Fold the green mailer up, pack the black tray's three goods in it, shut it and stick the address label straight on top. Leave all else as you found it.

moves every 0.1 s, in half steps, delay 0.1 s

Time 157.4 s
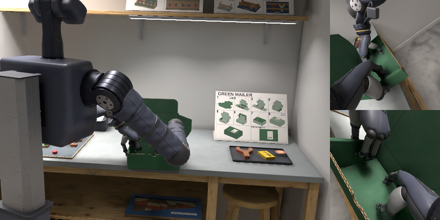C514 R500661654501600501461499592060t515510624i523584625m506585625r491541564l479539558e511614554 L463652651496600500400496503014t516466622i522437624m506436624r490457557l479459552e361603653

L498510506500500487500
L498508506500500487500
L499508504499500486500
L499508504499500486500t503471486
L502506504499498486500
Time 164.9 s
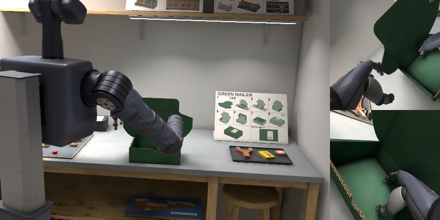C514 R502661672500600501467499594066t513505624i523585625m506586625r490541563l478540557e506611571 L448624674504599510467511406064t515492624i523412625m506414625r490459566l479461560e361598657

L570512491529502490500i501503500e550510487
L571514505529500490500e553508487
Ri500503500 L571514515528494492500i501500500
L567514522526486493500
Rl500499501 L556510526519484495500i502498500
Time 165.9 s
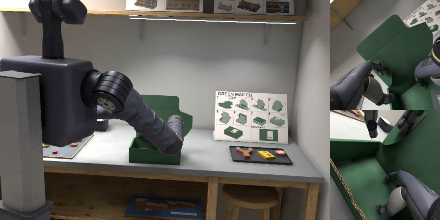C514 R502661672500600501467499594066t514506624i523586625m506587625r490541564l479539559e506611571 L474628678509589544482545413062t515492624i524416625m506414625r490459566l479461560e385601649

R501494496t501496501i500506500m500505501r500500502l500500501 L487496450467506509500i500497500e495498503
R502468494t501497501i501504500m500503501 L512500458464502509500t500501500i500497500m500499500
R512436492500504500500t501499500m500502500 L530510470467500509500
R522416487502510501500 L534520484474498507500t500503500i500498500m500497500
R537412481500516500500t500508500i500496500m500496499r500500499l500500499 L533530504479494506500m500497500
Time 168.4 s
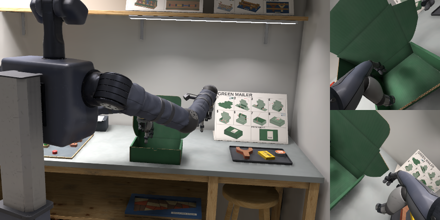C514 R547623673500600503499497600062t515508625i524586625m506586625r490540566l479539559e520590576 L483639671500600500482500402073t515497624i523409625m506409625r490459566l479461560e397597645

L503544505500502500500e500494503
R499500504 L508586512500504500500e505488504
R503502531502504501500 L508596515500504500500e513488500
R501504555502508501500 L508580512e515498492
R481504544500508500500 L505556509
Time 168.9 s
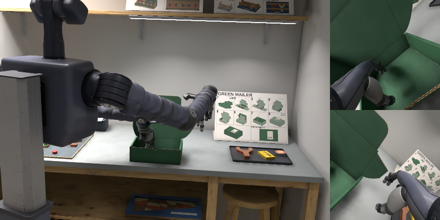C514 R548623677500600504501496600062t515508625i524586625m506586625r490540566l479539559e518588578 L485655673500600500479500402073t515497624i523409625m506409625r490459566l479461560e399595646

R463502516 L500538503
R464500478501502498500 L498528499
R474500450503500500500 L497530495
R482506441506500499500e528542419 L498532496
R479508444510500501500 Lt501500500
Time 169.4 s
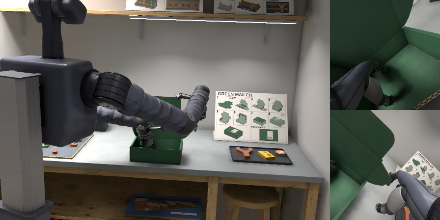C514 R540623674501600505503495600063t515508625i524587625m506586625r490540566l479539559e518592576 L485661674501600500479501402072t514497624i523409625m506409624r490459566l479461560e401596643

R465512455514500502500i500497500
R449512471522500502500 Lt502500501i501500500m501499502
R440512491526498501500i501495500
R435514509528498500500 Lt503500501m502498502
R435514524531500500500i502498500
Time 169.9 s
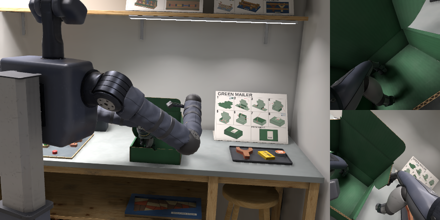C514 R528625666501597524504476597062t515508625i523585625m506586625r490540566l479539559e520604556 L485661674501600500480501402072t514497624i524410625m505410625r490459566l479461560e401596643

R438514534530500499500
R450512541525504498500i502500500 L497532495
R462510546518506500500 Lm502497502
R477508543510504501500i501502500 Lt503500501
R491504529501500498500i501503500
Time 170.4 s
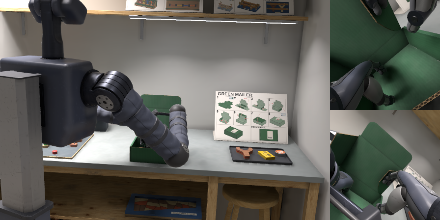C514 R514627675503589545507455589061t515508625i524582625m506586625r490540566l479539559e511615554 L485661674501600501480501402072t514497624i524410625m506410625r490459566l479461560e401596643

R510498488487498500500
R523490444477498502500i501504501 Lt503502500i500499500m501496502
R528482419472498503500 L499528494m501495501
R528478419469496503500i499500500 L498520493t503503499i500498500m501493501
R548476436475496502500t500506500i499495500m500497500 L498500493
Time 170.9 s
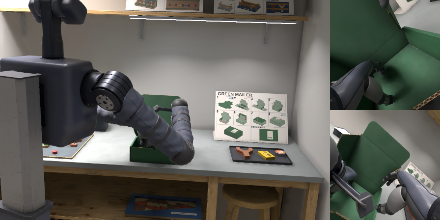C514 R516624663502595531506469595063t515508625i525586626m506586625r490540566l479539559e515612551 L485660674500600501480501402072t515496625i524409625m507409625r490459566l479461560e401596643

R574474452479498500500t501514499i498491499m500493499r500500497l500501498 L498476493i500499500m501495501
R586474462483500502500t500501500i500498500m500498500r499500500l500500501 L495444491t499500500e487470528
R580476470486500501500t500497500r500500501l500500501 L488420480t498499500m499503499e482452540
R548486480492500501500 L477412468500502500500m499504499e475458539
L466412459500502500500e469470534
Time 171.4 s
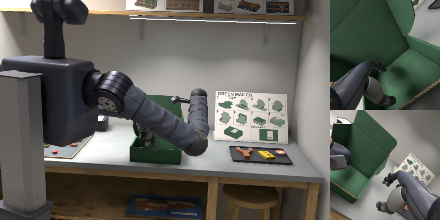C514 R535618651501599515505485599055t515512625i524582626m506583625r490540566l479539559e525601546 L484648671500600500479500402077t516499624i524408625m507406626r490459566l479461560e398591648

R500500500 L453420456503506500500e459478534
L441430458503510500500e448482535
L424444463506514499500e432488535
L413452467508516499500e418486536
L403458479507516498500e411486532
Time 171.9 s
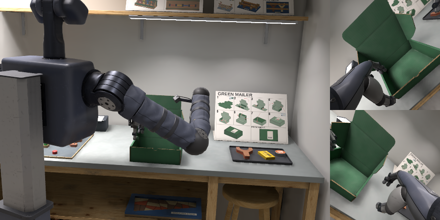C514 R536618651501599514505486599057t515511624i524582626m506583625r490540566l479539560e525600546 L468630660502600505471505404076t516499624i524408625m507408625r490459566l479461560e385585658

L397462492507516498500e400482529
L394462508506512499500e391478524
L393464522503508500500e382474516
L391464534503506500500e373470509
L390464538503506500500e366474495
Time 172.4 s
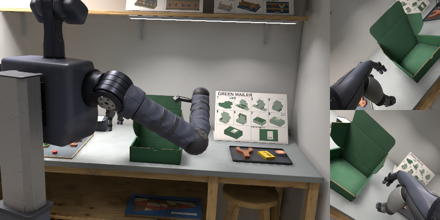C514 R536618651501599514505486599057t515511624i524582626m506583625r490540566l479539560e525600546 L441619661505599510461511409076t516499624i524408625m507408625r490459566l479461560e357580665

L390464541503506500500e362474481
L390466541503506500500
L390466541503504500500
L391464540503504500500
L391464540501504498500
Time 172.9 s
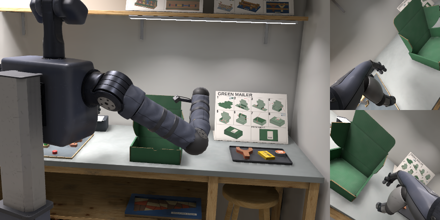C514 R536618651501599514505486599057t515511624i524582626m506583625r490540566l479539560e525600546 L412610673506599512457514411076t516499624i524408625m507408625r490459566l479461560e321572658

L391464540501504498500
L390466541503504500500
L390466541503506500500
L390466541503504500500
L399466540504504498500
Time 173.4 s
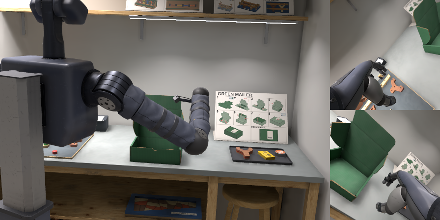C514 R536618651501599514505486599057t515511624i524582626m506583625r490540566l479539560e525600546 L382600683508599514452516413076t516499624i524408625m507408625r490459566l479461560e291559635

L435478524
hold
hold
hold
hold
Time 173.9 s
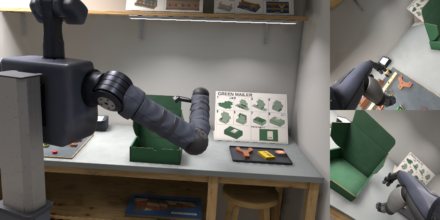C514 R536618651501599514505486599057t515511624i524582626m506583625r490540566l479539560e525600546 L371597688509598515451518414076t516499624i524408625m507408625r490459566l479461560e283553623

hold
R498498499
L500500497
hold
hold
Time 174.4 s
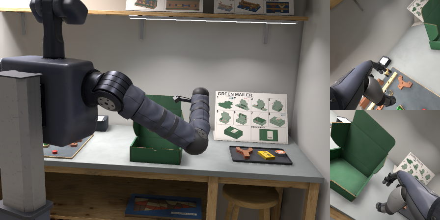C514 R536618651501599514505486599057t515511624i524582626m506583625r490540566l479539560e525600546 L371597687508598515451518414076t516499624i524408625m507408625r490459566l479461560e283553623

hold
R502530478500522500500t500502500i500498500m500497500
R503560459497544500500t500507500i499497500r500500499l500500499
R498576446497554500500t500503500i500497500r499500500l501500500
R491576443497556500500t500509499i499495499m500496499r500500499l500500499
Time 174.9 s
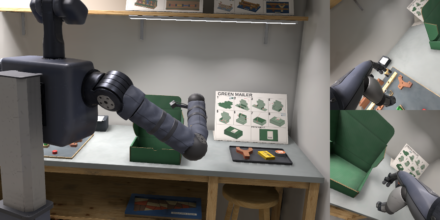C514 R536626645504599513525487596051t515515625i524580626m506581625r490540566l479539559e524603541 L371597687508598515451518414076t516499624i524408625m507408625r490459566l479461560e283553623

R480578436499554502500t500499500i500499500m500499500r500500501l500500501e456552450
R471576434499554502500i500501500
R460574430497554500500
R451570428497554500500
R444562430497552500500
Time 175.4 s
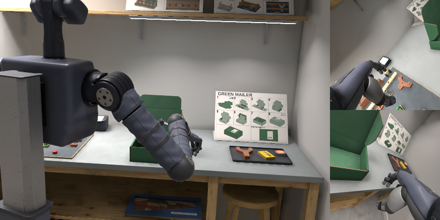C514 R529646628508599509569488572049t515515625i524579626m506579625r490540567l479539560e512617527 L371597687508598515451518414076t516499624i524408625m507408625r490459566l479461560e283553623

R444552435496548502500
R462532461499530502500
hold
R500502500497502500500 L500500500
hold
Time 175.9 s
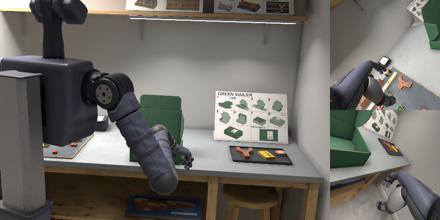C514 R520655617509599506586489550050t515515625i524579626m506579625r490540567l479539560e499625521 L371597687508598515451518414076t516499624i524408625m507408625r490459566l479461560e283553623

hold
hold
hold
hold
R499502502
hold
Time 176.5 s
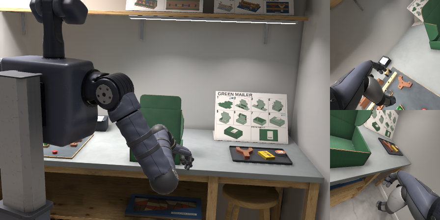C514 R520655617509599505586490550050t515515625i524579626m506579625r490540567l479539560e499626522 L371597687508598515451518414076t516499624i524408625m507408625r490459566l479461560e283553622

hold
hold
R500496500 L500496500
R501486498e504484498 L500486500e500490500
R501470498e504466498 L500470500e500474500
R500458500e503456500 L500456500e500460500
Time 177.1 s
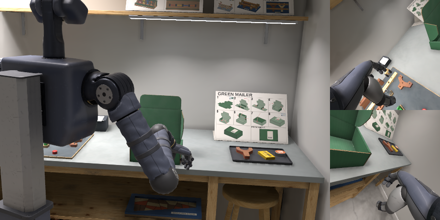C514 R520654617509599505586490550050t515515625i524579626m506579625r490540567l479539560e499625522 L371595687508598515451517414076t516499624i524408625m507408625r490459566l479461560e283552622

R500448500e502456501 L501448498e500456500
R500450500e502456501 L500450500e500456500
R500454500e500456500 L500454500e500456500
R500456500e501456498 L500456500e500456500
R500456500e501456498 L500456500e500456500
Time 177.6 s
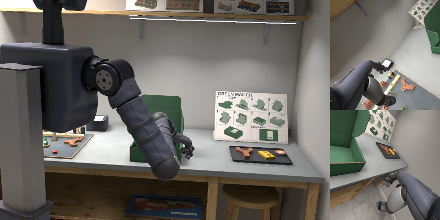C514 R520641617509599505586490550050t515515625i524579626m506579625r490540567l479539560e500613523 L371583687508598515451518414076t516499624i524408625m507408625r490459566l479461560e283541622

R501458498e501458498 L500458500e500456500
R501460498e498460499 L500460500e500458500
R500460500e498460499 L500460500e500460500
R500464500e498458499 L500464500e500460500
R500476500e498464496 L500476500e500464500
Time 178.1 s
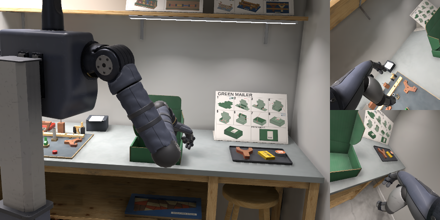C514 R520630617509599505586490550050t515515625i524579626m506579625r490540567l479539560e500601523 L371571688508598515451518414076t516499624i524408625m507408625r490459566l479461560e283530622

hold
hold
hold
L500498500
hold
